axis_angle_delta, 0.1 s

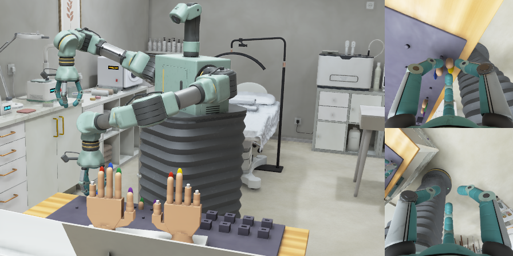R 418 -283 305, 0 1 -100, -61 -79 0, 39, tips 0 -28 146, 24 14 146, -24 14 147. L 473 25 46, 0 0 -100, -6 -100 0, 29, tips 0 22 146, 19 -11 147, -21 -12 146. Base. Camera 1232 1550 653, -60 -77 -22, -79 61 4

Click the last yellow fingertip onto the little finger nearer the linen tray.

right position: 0.0 0.0 0.0; thumb: 0.0 0.1 0.0; index: 0.0 0.0 0.0; middle: 0.0 0.0 0.0
left position: -0.1 0.0 -1.4; rotation: -0.73 -0.68 0.13 0.1; gripper: 2.1; thumb: 0.0 -0.4 0.0; index: -0.5 0.3 0.0; middle: 0.4 0.2 0.0
base: 0.0 0.0 0.0
